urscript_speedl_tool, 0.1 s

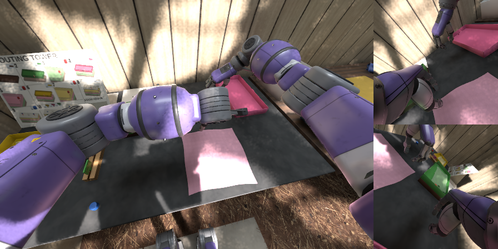R 146 381 525, -5 97 22, -98 0 -21, 22, tips 15 28 124, 21 66 125, 4 65 125, -13 66 122. L 53 380 307, 0 100 0, 20 0 -98, 22, tips 15 -28 124, 21 -66 125, 4 -65 125, -12 -66 122. Base. Camera 480, 0 78 63, 100 0 0

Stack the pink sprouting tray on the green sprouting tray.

speedl(in_tool([0.000, 0.000, 0.000, 0.00, 0.00, 0.00]), a=5) # right
rq_move(197) # right
set_thumb([0.000, 0.000, 0.000]) # right
set_index([0.000, 0.000, 0.000]) # right
set_middle([0.000, 0.000, 0.000]) # right
set_ring([0.000, 0.000, 0.000]) # right
speedl(in_tool([0.000, 0.000, 0.000, 0.00, 0.00, 0.00]), a=5) # left
rq_move(197) # left
set_thumb([0.000, 0.000, 0.000]) # left
set_index([0.000, 0.000, 0.000]) # left
set_middle([0.000, 0.000, 0.000]) # left
set_ring([0.000, 0.000, 0.000]) # left
set_base([0.044, -0.156, 0.00])
